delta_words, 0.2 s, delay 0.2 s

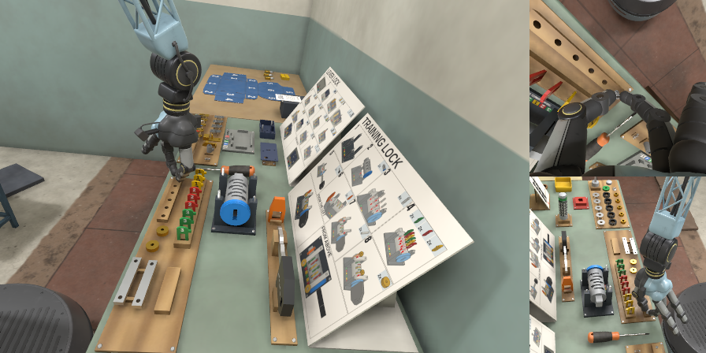R -182 451 675, -4 100 5, -69 -6 72, 4, tips 0 -15 177, 30 121 160, 0 13 179, -30 124 158. Camera 487, 7 54 84, 99 -12 0

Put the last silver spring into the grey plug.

R up 14 close 4t500509497i500489508m500487495r500487510
